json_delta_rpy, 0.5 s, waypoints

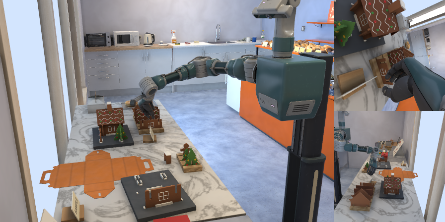R 471 -501 124, -42 -16 -89, 42 -91 -3, 18, tips 15 30 124, 21 63 125, 4 63 125, -13 64 122, -27 65 110. Base. Camera 730 1060 630, -21 -93 -29, -97 22 -2

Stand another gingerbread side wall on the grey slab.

{"arm": {"position": {"x": -10.2, "y": -88.1, "z": -12.8}, "rotation": {"roll": -0.2, "pitch": 0.2, "yaw": -22.7}, "grip": 0.18, "thumb": {"thumb_x": 0.0, "thumb_y": 0.1, "thumb_z": 0.0}, "index": {"index_x": 0.0, "index_y": 0.1, "index_z": 0.0}, "middle": {"middle_x": 0.0, "middle_y": 0.1, "middle_z": 0.0}, "ring": {"ring_x": 0.0, "ring_y": 0.2, "ring_z": 0.1}, "little": {"little_x": 0.0, "little_y": 0.1, "little_z": 0.0}}, "base": {"forward": -0.1, "left": -0.1, "turn_left": 0.0}}
